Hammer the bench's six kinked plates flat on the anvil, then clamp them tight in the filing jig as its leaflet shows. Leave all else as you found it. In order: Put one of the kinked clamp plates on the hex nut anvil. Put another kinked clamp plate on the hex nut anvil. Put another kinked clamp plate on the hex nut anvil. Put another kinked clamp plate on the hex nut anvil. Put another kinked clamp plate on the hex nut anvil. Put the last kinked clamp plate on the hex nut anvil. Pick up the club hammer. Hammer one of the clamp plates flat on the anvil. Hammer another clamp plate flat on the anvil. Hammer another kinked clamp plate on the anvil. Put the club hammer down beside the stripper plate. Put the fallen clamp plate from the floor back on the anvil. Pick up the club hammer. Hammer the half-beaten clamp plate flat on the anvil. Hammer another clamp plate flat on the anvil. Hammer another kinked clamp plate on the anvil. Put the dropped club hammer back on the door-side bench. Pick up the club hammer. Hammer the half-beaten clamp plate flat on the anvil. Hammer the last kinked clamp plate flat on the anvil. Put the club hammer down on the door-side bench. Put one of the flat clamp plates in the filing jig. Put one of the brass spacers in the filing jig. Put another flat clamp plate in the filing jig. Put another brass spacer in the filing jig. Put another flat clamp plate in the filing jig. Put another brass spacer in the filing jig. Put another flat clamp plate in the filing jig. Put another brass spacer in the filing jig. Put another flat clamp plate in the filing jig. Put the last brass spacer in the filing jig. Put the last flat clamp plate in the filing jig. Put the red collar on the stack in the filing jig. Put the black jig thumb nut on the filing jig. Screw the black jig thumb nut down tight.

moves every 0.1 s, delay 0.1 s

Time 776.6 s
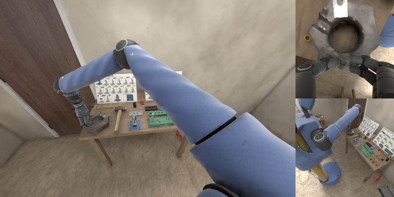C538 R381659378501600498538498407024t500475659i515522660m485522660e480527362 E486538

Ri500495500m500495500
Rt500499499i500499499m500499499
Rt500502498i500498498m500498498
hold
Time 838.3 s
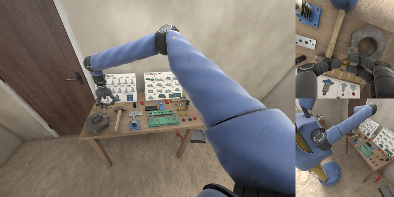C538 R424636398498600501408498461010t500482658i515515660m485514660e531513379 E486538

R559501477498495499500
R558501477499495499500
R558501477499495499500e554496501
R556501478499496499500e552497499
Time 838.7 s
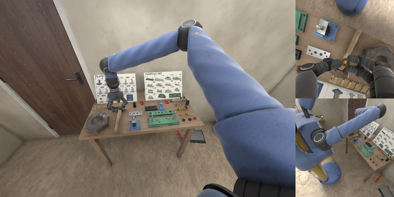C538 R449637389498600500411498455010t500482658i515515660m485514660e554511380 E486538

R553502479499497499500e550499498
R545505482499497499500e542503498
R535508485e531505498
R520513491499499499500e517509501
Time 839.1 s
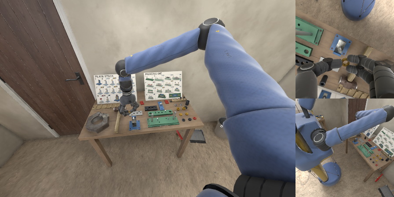C538 R470639381498600500413498450010t500482658i515515660m485514660e572511379 E486538

R508515495t500502500i500497499m500496498e505511503
R501511498
R500504499
hold
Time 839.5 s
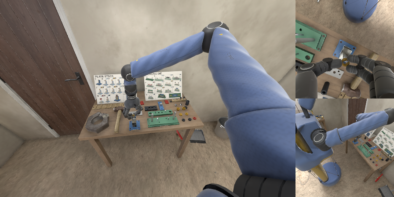C538 R473644379498600499413498450010t500482659i515515660m485514660e573514380 E486538

hold
hold
hold
hold
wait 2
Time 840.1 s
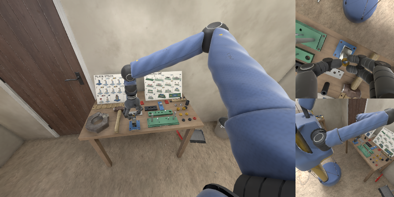C538 R473644380498600499413498450010t500482659i515515660m485514660e573514380 E486538

R498499499
hold
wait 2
R500501499
R500505500
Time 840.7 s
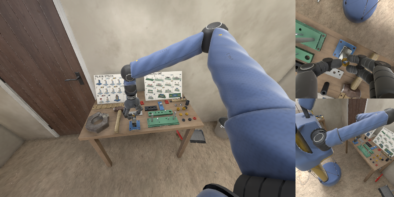C538 R473644380498600499413498450010t500482659i515515660m485514660e573514380 E486538

R500509500
R499510499
R499511498
R499511498
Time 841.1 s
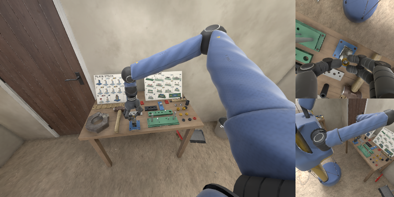C538 R473648380498600499413498450010t500482659i515515660m485514660e572517381 E486538

R499511499
R499510499
R499507499
R499505499
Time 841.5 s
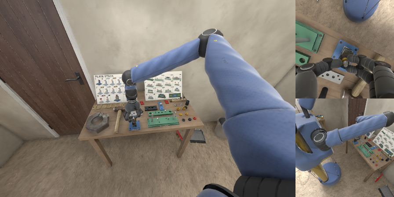C538 R473653380498600499413498450010t500482659i515515660m485514660e571520382 E486538

Re499501500
Rt500503498i500497498
hold
Rt500504498
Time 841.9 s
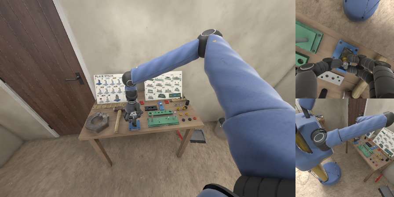C538 R473653380498600499413498450010t500482659i515515660m485513660e571520382 E486538

Rt500502499i500498499m500498499
Rt500501500i500499500m500499500
Rt500499500i500501500m500501500
Rt500498500i500502500m500502500
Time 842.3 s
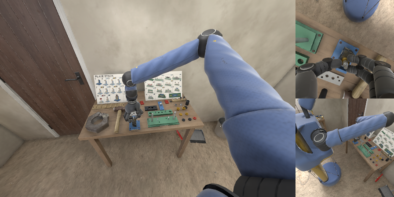C538 R473653380498600499413498450011t500481659i515516660m485514660e571520382 E486538

Rt500496500i500504500m500504500
Rt500495500i500505500m500505500
Rt500489500i500510500m500512500
R500499499t500490500i500509500
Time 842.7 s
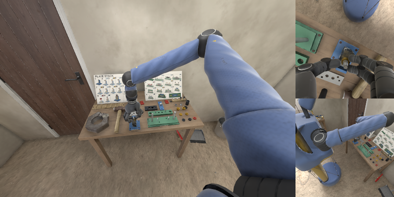C538 R473653380498600499413498450023t500475659i515521660m485520660e571520382 E486538

Rt500495500
Rt500500499
Rt500502500
hold
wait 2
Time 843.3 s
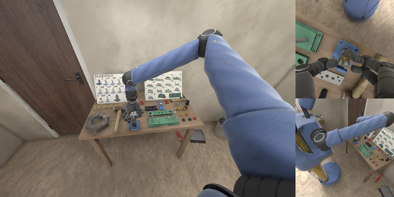C538 R473653380498600499413498450034t500471659i515527660m485527660e571520382 E486538

R499496499
R499483499
R498467499
R493458500500498500500e501475493
R484459502500493500500e490474493
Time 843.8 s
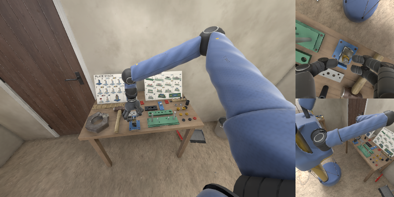C538 R472645380498600499414498450034t500471659i515527660m485527660e572513380 E486538

R466472507500482500500e470481497
R450489510500469499500e451491501
R442499513500460499500e439493500
R442502513501455500500e439494497
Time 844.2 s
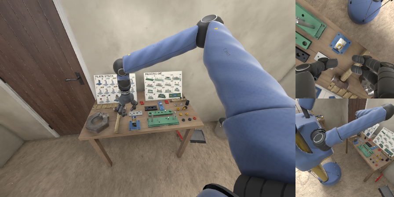C538 R457636384499600498434498425034t500471659i515527660m485527660e554507379 E486538

R445501512501453501500e441493494
R446500511501452501500e441493491
R444500512501453501500e438494488
R444501512501455501500
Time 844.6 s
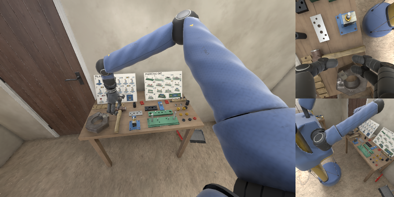C538 R431637390501600497504497400034t500471659i515527660m485527660e528503375 E486538

R447502512501462501500
R455505510501471501500
R469512507502482501500
R483519504502492501500
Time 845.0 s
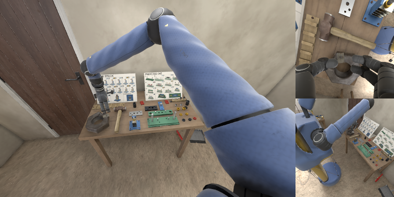C538 R414639394502600497545497411034t500471659i515527660m485527660e508504369 E486538

R493521501501498501500
R498518499
R500510499
hold
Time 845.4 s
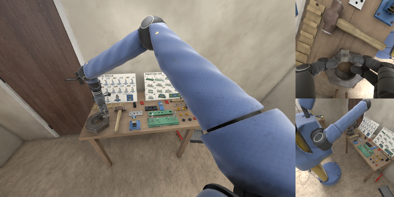C538 R411648395501600498549498413034t500471659i515527660m485527660e505510370 E486538

R500499499
hold
hold
hold
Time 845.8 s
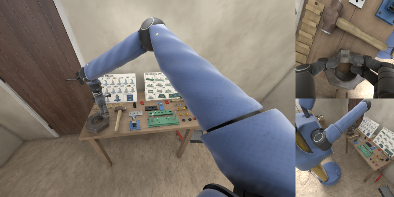C538 R411648395501600499549498413034t500471659i515527660m485527660e506510370 E486538

R500499499
hold
R500499499
hold
R500499499
hold
R500500499
R500508499e495506500
R500516498
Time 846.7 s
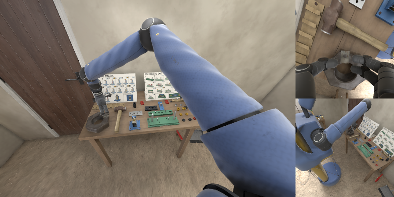C538 R412649395501600499548498413034t500471659i515527660m485527660e505510370 E486538

R499521497
R499520498
R500517498
R500511498
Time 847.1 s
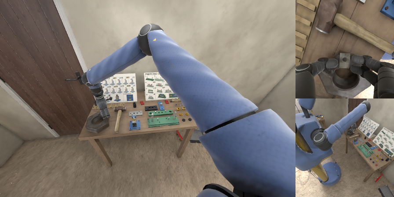C538 R412658395501600498549498413034t500471659i515527660m485527660e504516372 E486538

R500506498
hold
hold
Rt500504500i500496500m500496500
R500499499t500505500i500495500m500495500
